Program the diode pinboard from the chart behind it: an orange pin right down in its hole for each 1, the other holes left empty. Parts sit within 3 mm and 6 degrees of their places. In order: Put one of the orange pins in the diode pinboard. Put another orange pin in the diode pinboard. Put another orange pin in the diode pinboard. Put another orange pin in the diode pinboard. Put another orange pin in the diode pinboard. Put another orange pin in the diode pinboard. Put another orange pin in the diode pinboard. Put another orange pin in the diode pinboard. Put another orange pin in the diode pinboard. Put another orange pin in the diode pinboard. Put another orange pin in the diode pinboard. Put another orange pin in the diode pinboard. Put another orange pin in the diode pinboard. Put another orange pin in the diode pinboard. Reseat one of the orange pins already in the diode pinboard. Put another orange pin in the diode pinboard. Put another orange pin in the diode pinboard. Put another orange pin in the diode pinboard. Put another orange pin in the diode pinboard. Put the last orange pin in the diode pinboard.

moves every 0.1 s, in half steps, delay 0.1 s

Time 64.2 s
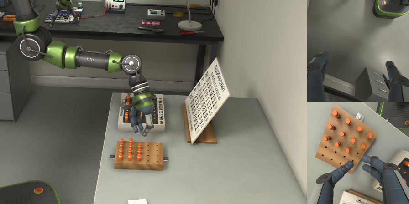C529 R501707567500600501441499581019t500482646i512518647m488518646e405637590 L388694815500600500409500459126t500575645i512426647m488426647e368618746

R498520478
hold
hold
hold
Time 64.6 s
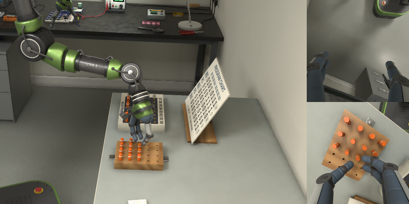C529 R501711561500600500441500581019t500482646i512518647m488518646e407637589 L388694815500600500409500459126t500575645i512426647m488426647e368618746

R498510498
R498522498t500505500i500496500m500496500
R498528498i500495500
R498528500t500505500i500495500m500495500
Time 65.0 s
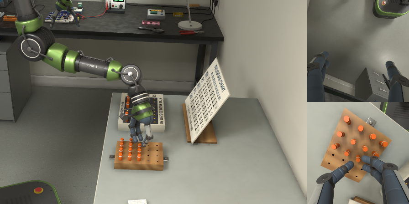C529 R501713561500600500441500581015t500483646i512516647m488516646e407636589 L388694815500600500409500459126t500575645i512426647m488426647e368618746

R498518500t500504500i500495500m500495500
R498510500t500505498i500496499m500497499
R500504498t500502500i500498500m500498500
R498500498t500503499i500498499
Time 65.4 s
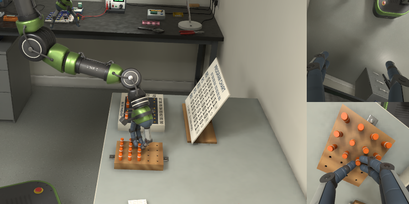C529 R501716561500600500441500581006t500488645i512512647m488511646e408636589 L388694815500600500409500459126t500575645i512426647m488426647e368618746

R498492498t500505498i500495498m500497499
R498480498
R500462498t500505498i500494498m500497499
R500444502t500506498i500492497m500497499
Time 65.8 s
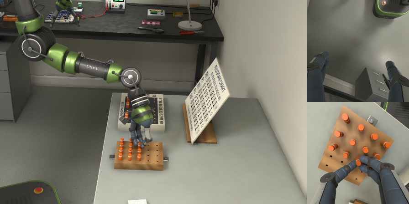C529 R501714561500600500441500581003t500490645i512512647m488509645e408636589 L388694815500600500409500459126t500575645i512426647m488426647e368618746

R497434524t500513494i500486494m500491496
R496432552t500521488i500480490m500485493
R499450586t500522488i500478489m500486493
R500470613t500520489i500477489
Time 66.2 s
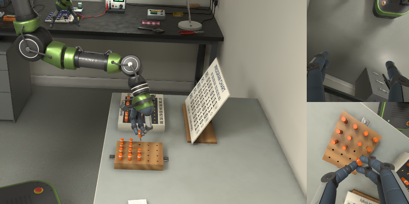C529 R501703566500600500441500581000t500493643i512513647m488501642e405637590 L388694815500600500409500459126t500575645i512426647m488426647e368618746

R498490631t500518490i500475488
R499496635t500517491m500493496
R499500635
R500500633
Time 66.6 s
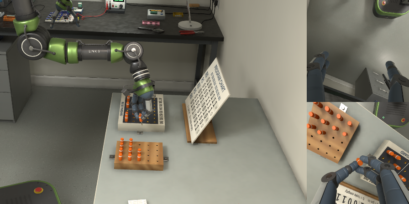C529 R501701588500600499441501581000t500494643i512513647m488500642e404637593 L388694815500600500409500459126t500575645i512426647m488426647e368618746

R497500635
R497498635
R499498635
R500500633
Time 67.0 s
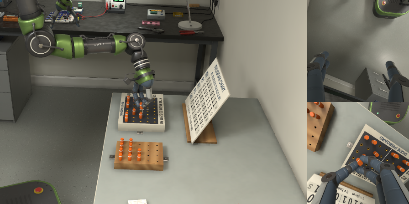C529 R501701611500600499441501581000t500494643i512513647m488500642e408636598 L388694815500600500409500459126t500575645i512426647m488426647e368618746

R499500635
R498502633t500516492i500474487
R498510627
R500520613
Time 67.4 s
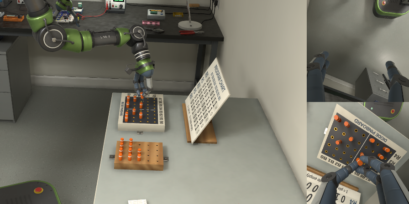C529 R501702635500600499441501581000t500494643i512513647m488500642e415634605 L388694815500600500409500459126t500575645i512426647m488426647e368618746

R499530580
R499534546
R498526518
Rt500511495i500478489m500497499
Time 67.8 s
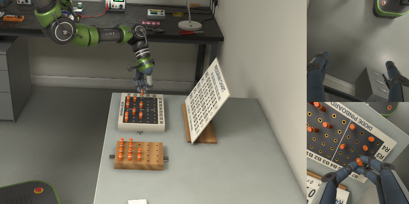C529 R501707648500600499441500581000t500494643i512513647m488500642e421630614 L388694815500600500409500459126t500575645i512426647m488426647e368618746

Rt500505499i500482492m500501501
Rt500503500i500484493m500503502
Rt500504499m500502501
R498500498
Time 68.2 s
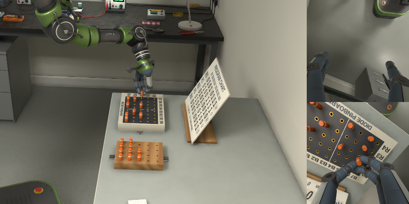C529 R501708649500600500441500581000t500491645i512512647m488502643e422630615 L388694815500600500409500459126t500575645i512426647m488426647e368618745

R492504499t500507497i500486494
R486510500
R486516498
R490520497
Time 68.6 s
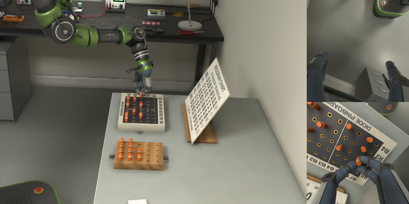C529 R499709649500600500441500581000t500491645i512511646m488502643e421630615 L388694815500600500409500459126t500575645i512426647m488426647e368618746

R499524494
R505528494
R507538493t500509496i500484493m500498499
R509538493t500512495i500485493m500496498
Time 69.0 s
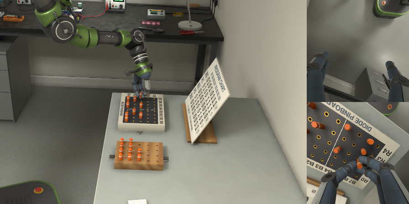C529 R499712649500600500441500581000t500492644i512508645m488503643e422629615 L387694815500600500409500458126t500575645i512426647m488426647e368618746

R505530494t500517491i500489496m500494497
R502518496i500489496m500494497
R500508498t500510494i500495498m500499499
R500500500t500497500i500505501m500508502
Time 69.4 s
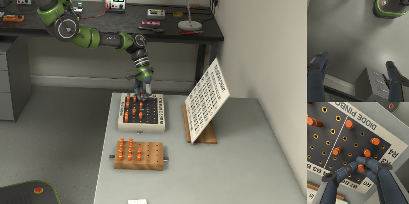C529 R500716648500600500441500581000t500494643i512505643m488502643e424628616 L387694815500600500409500459126t500575645i512426647m488426647e368618746

R500492502t500488503i500512503m500515504
R500484502t500486503i500513503m500516504
R500468502i500514504m500517504
R499450494t500495501i500514504m500514503
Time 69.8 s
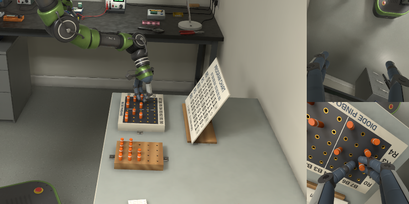C529 R500715648499600500441500581011t500484645i512511645m488513645e424629616 L388694815500600500409500459126t500575645i512426647m488426647e368618746

R499444458i500509502m500505501
R497452415i500501500m500499500
R499470381i500497499m500496499
R499484363i500496499
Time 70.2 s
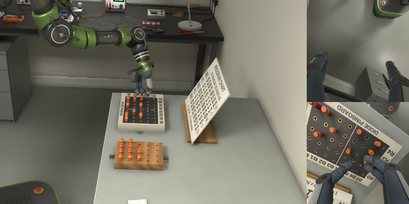C529 R500706641500600500441500580023t500481646i512522647m488520647e419632611 L387694815500600500409500458126t500575645i512426647m488426647e368618746

R499496357
R499498357i500498500m500499500
R499500359
R499500359
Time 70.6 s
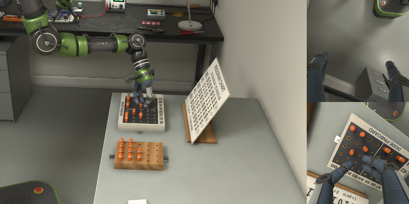C529 R500705617500600501441499581020t500481646i512518647m488518646e411635601 L388694815500600500409500459126t500575645i512426647m488426647e368618746

R499500359
R499498359
R497500357
R499500357
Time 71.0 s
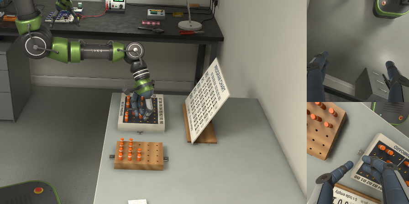C529 R501705593500600501441499580019t500481646i512518647m488518646e406637595 L388694815500600500409500458126t500575645i512426647m488426647e368618746

R499500357
R499500359
R499508365
R497516375
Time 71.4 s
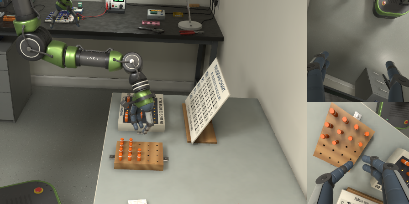C529 R501705569500600501441499581019t500481646i512518647m488518646e405637591 L388694815500600500409500459126t500575645i512426647m488426647e368618746

R498526407
R499528439
R499522472
hold
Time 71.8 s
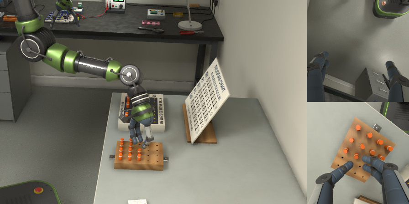C529 R500710553500600501441499581019t500481646i512518647m488518646e408636588 L388694815500600500409500459126t500575645i512426647m488426647e368618746

hold
R498500500
hold
R498502498
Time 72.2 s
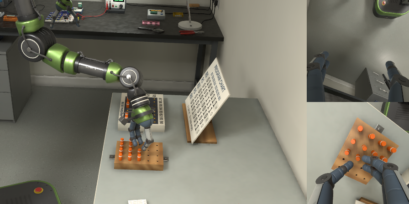C529 R501711553500600500441500581019t500481646i512518647m488518646e408636587 L388694815500600500409500459126t500575645i512426647m488426647e368618746

R498510498
R500518500t500505500i500495500m500496500
R500524500m500495500
R500524500t500505500i500494500
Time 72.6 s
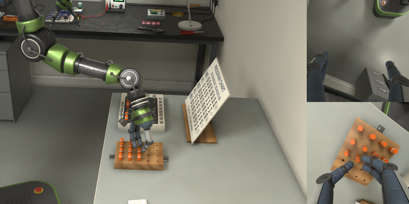C529 R501713553500600500441500581016t500483646i512516647m488516647e409636587 L388694815500600500409500459126t500575645i512426647m488426647e368618746

R498518500i500498500m500498500
R498510500t500506498i500495498m500496499
R498504498t500502500i500498500m500497500
R498500498t500503499i500497499m500498499
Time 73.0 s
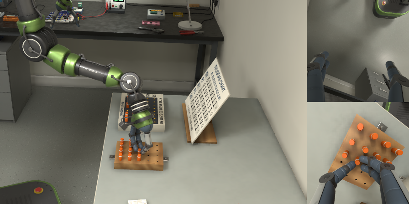C529 R501716553500600500441500581007t500488645i512512646m488512646e410636587 L388694815500600500409500459126t500575645i512426647m488426647e368618746

R498492498t500506498i500494498m500496499
R498480500t500509496i500492497m500495498
R498462500t500507497i500493497m500496498
R500444504t500508496i500490496m500495498
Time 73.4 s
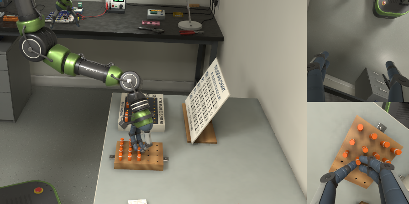C529 R501714553500600500441500581002t500490644i512512647m488508645e409636587 L388694815500600500409500459126t500575645i512426647m488426647e368618746

R501432524t500515493i500483493m500491496
R507430551t500521489i500478490m500487494
R511450588t500520489i500477489
R514470614i500475488m500491496
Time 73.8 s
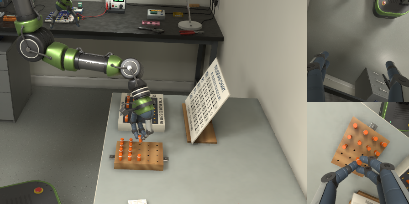C529 R501703558500600500441500581000t500493643i512513647m488501642e407637588 L388694815500600500409500459126t500575645i512426647m488426647e368618746

R516488630t500518490i500474487
R517496637t500517491
R519500637
R517502637
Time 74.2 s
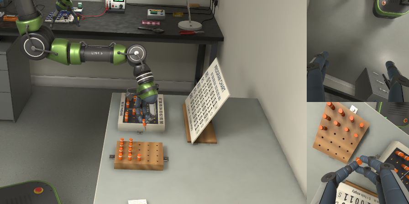C529 R504701580500600499441501581000t500494643i512513647m488500642e407637592 L388694815500600500409500459126t500575645i512426647m488426647e368618746

R516510629
R514520616
R509532583
R505536549
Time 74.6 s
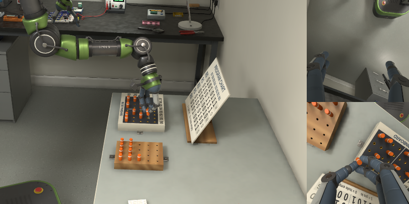C529 R507703602500600499441501581000t500494643i512513647m488500642e413635597 L388694815500600500409500459126t500575645i512426647m488426647e368618746

R502528520i500473486
hold
hold
hold
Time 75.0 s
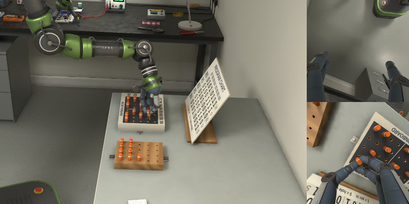C529 R508707607500600500441500581000t500494643i512513647m488500642e416634599 L388694815500600500409500459126t500575645i512426647m488426647e368618746

hold
R490506501
R484514502
R482520502t500516492i500472485
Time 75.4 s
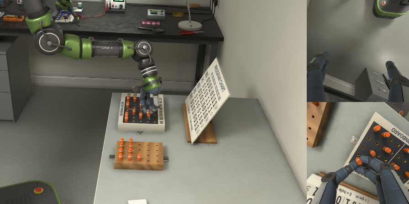C529 R507708607500600500441500581000t500494643i512513647m488500642e415634599 L388694815500600500409500459126t500575645i512426647m488426647e368618746

R490522501
R500524496
R509526495
R511530493
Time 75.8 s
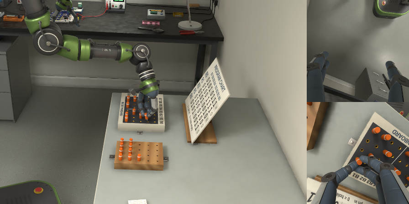C529 R506711607500600500441500581000t500493643i512512647m488499642e414635599 L388694815500600500409500459126t500575645i512426647m488426647e368618746

R509532493
R505528492
R503520494t500513494i500479490m500495497
R500508496t500505498i500493498m500498499
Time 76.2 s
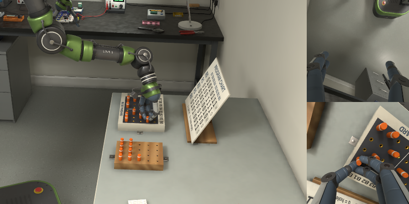C529 R508715607500600500441500580000t500493643i512512646m488499642e418634600 L387694815500600500409500459126t500575645i512426647m488426647e368618746

R498504496t500499500i500501501m500501500
R498498496t500498500i500502501m500502500
R498492496t500497500i500503500m500504500
R496474498t500496500i500503500m500504500
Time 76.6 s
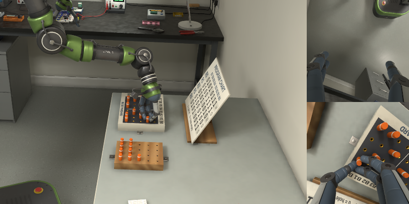C529 R508715607500600500441500581000t500491644i512515647m488501642e418634599 L388694815500600500409500459126t500575645i512426647m488426647e368618746

R497458492t500493501i500504500m500511503
R494450465m500512503
R489452432t500495502i500501500m500511504
R487466400t500497501m500508503
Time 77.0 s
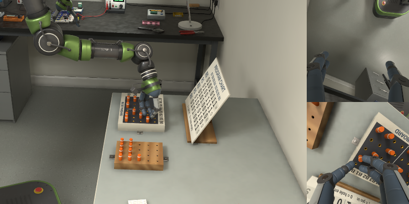C529 R507708604500600500441500581013t500484645i512518647m488511644e415634598 L388694815500600500409500459126t500575645i512426647m488426647e368618746

R487480382
R486494374t500499500
R486498372t500499500
R484500371m500501500
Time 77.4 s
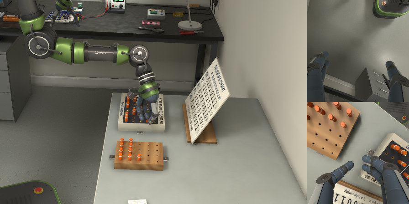C529 R505705585500600500441499581018t500482645i512518647m488516647e410636594 L388694815500600500409500459126t500575645i512426647m488426647e368618746

R486498372
R484500373
R484504373
R485512382
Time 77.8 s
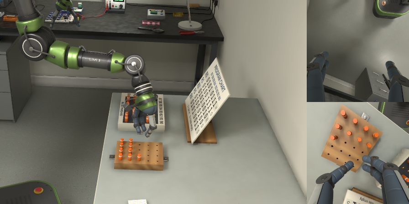C529 R503705563500600501441499581019t500481645i512518647m488517647e408636590 L388694815500600500409500459126t500575645i512426647m488426647e368618746

R487520394
R490526423
R493528453
R496522479
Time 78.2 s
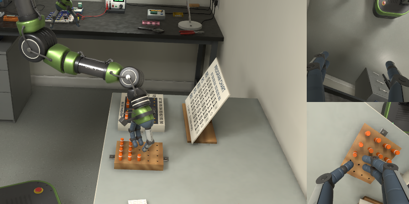C529 R501709546500600500441499581019t500481645i512518647m488517647e409636586 L388694815500600500409500459126t500575645i512426647m488426647e368618746

hold
hold
hold
R498510498
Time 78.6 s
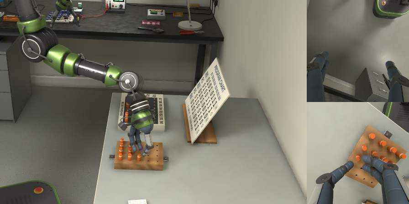C529 R501711545500600500441500581019t500481645i512518647m488517647e410636585 L388694815500600500409500459126t500575645i512426647m488426647e368618746

R498522498t500504500i500495500m500495500
R498528498t500505500i500494500
R498526500t500505500i500494500m500495500
R500518500t500501500i500498500m500499500
